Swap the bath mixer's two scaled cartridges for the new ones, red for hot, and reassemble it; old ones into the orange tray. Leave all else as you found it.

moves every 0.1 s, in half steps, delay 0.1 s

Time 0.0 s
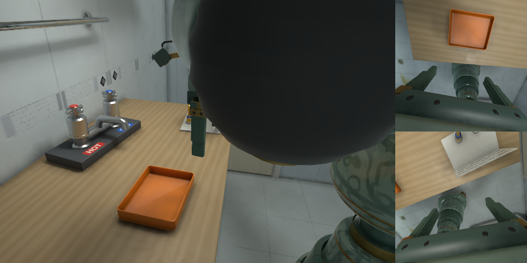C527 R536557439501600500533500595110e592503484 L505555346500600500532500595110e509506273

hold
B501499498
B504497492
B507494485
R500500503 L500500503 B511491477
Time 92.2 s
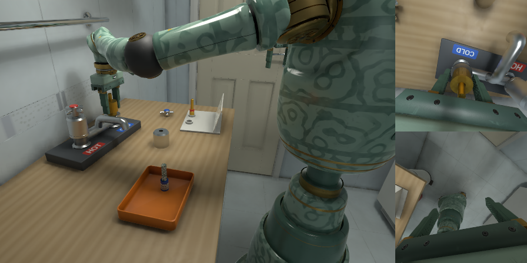C527 R588557520501600500581500558110e659503524 L427582441500600501480501402050e470526382

L501500499500390500500
L501500499500392500500
L501500499500394500500
L500498500500392500500
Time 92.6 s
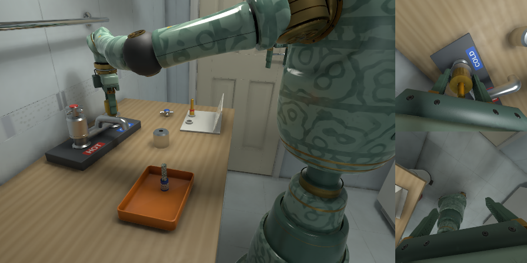C527 R588557520501600500581500558110e659503524 L427582441500600501564501423050e470524381

L501498501500392500500
L500498500500394500500
L501500499500392500500
L501500499500392500500
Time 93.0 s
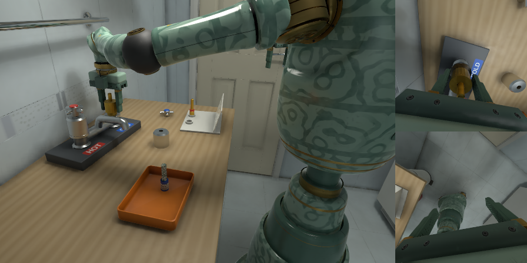C527 R588557520501600500581500558110e659503524 L427582441500600501598500481050e470523381

L501500499500392500500
L500498500500392500500
L500498500500392500500e497486500
L500498500500392500500
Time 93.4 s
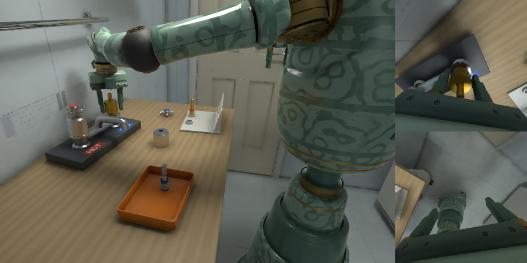C527 R588557520501600500581500558110e659503524 L427582441500600501583500556050e469523381

L500498497500392500500
L501500499500394500500
L501500499500392500500
L501498501500392500500
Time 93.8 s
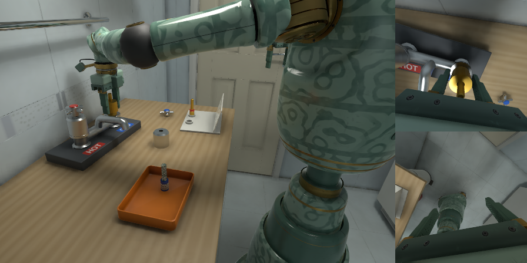C527 R588557520501600500581500558110e659503524 L427582441500600500518500598050e469520381

L500498500500394500500
L500500500501392501500
L501500499501394501500
L501498499500412500460
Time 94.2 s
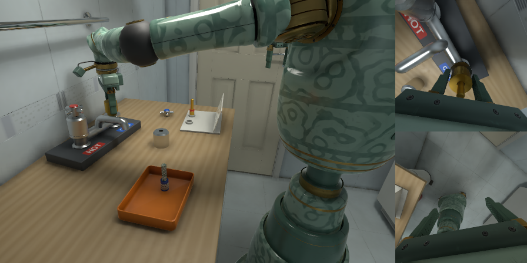C527 R588557520501600500581500558110e659503524 L427582441500600501436499577050e469519381

L501498499500446500460
L501498499500486500490
L501498499500524500490
L501498499500558500490
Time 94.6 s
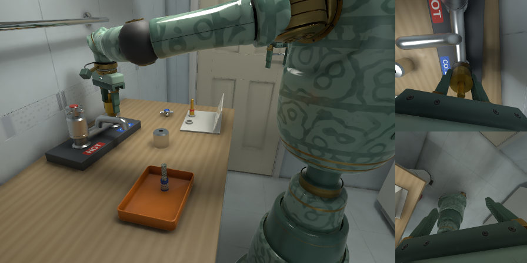C527 R588557520501600499581500558110e659503524 L427582441500600501425499566041e468519381

L501498499500586500500
L500498500500602500500
L500498500500604500500
L500498500500604500500
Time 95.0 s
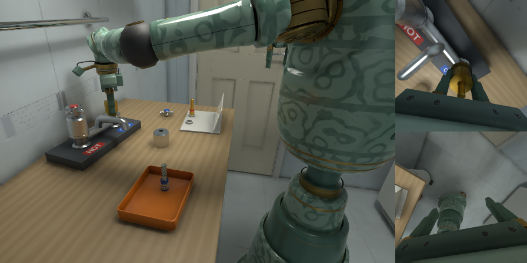C527 R588557520501600500581500558110e659503524 L427582441500600501483499598041e469520381

L500498500500606500500e499500501
L500498500500606500500
L499498501500604500500
L500498503500604500500
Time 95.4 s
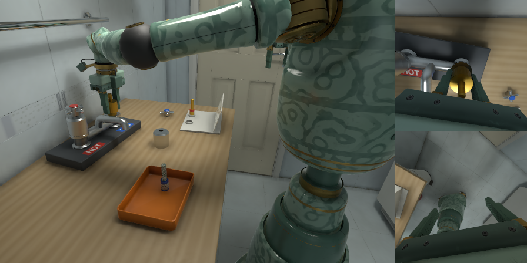C527 R588557520501600500581500558110e659503524 L427582440500600501556499583041e469521381

L500498503500604500500
L500498503500606500500
L502498504500606500500
L502498504500606500500
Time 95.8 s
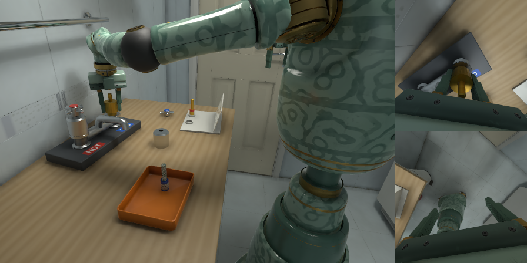C527 R588557520501600500581500558110e659503524 L426582440500600501598500521041e469523381

L502498504500606500500
L502498504500604500500
L504498504500604500500
L504498504500606500500
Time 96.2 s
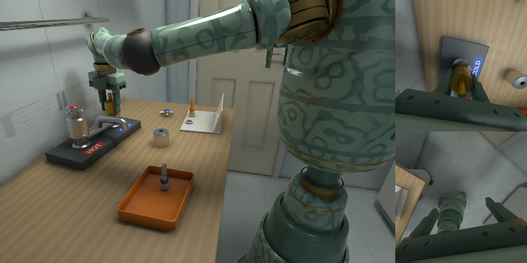C527 R588557520501600500581500558110e659503524 L426582440500600501590500456041e470524381

L504498504500608500500
L504498504500606500500
L504498504500606500500
L506498502500606500500
